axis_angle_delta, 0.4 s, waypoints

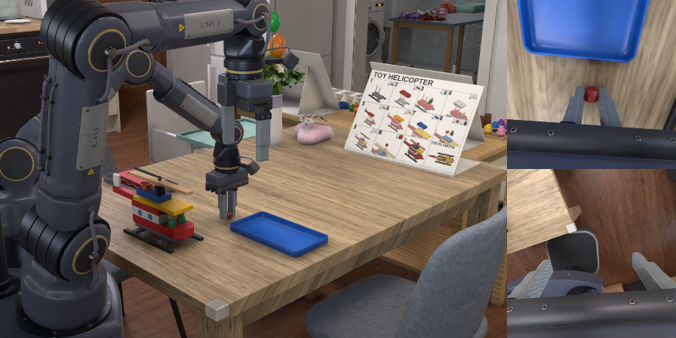R 386 -203 356, 0 0 -100, 0 -100 0, 110. L 588 255 21, 0 0 -100, -96 -27 0, 19. Base. Camera -161 -1186 693, 47 82 -32, 87 -50 0

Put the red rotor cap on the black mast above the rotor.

right position: -0.1 0.0 0.0; rotation: -0.17 -0.98 -0.03 0.1
left position: -9.8 -0.2 11.7; rotation: -0.26 0.49 0.83 0.6; gripper: 1.0
base: 0.0 0.0 0.0
